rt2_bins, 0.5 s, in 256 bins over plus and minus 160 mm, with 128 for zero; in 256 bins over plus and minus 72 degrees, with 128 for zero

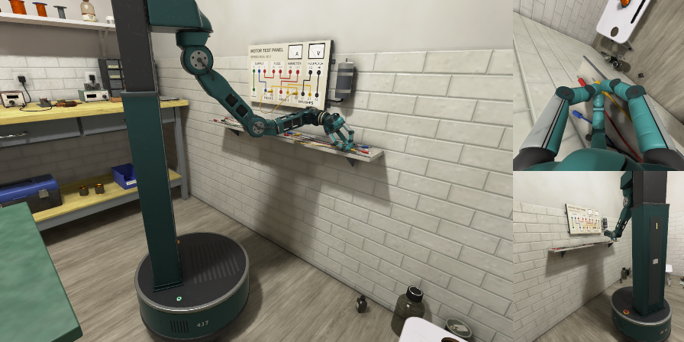R 668 -174 825, 33 -68 -65, -29 58 -76, 1, tips 0 -3 149, 11 6 152, -10 6 151. Base. Camera -40 -1054 1133, 30 88 -37, 95 -32 1

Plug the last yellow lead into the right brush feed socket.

0 121 124 122 128 128 127 255 128 124 130 133 131 131 124 130 131 128 128 128
